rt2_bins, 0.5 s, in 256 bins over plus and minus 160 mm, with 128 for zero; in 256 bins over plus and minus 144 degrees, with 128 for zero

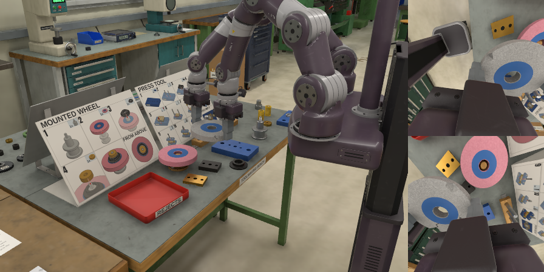R 515 -23 186, 2 0 -100, 91 -40 2, 0. L 364 41 182, -3 2 -100, 91 -40 -4, 0. Base. Camera -46 1128 711, 38 -83 -42, -91 -42 0

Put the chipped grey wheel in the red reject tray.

0 128 129 128 128 128 128 255 128 129 128 128 128 128 255 161 232 128
